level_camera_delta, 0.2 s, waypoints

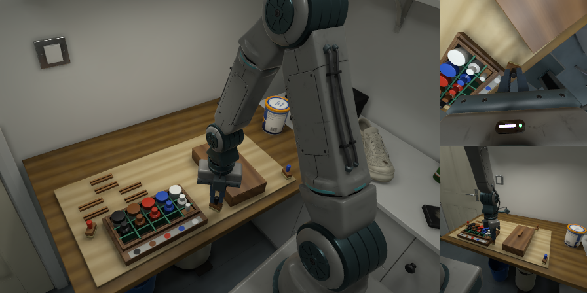R 52 701 599, 0 100 0, 100 0 -4, 12. Base. Camera 787, 6 65 76, 100 -9 0

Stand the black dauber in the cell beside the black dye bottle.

R419441457501451500497 B500500500
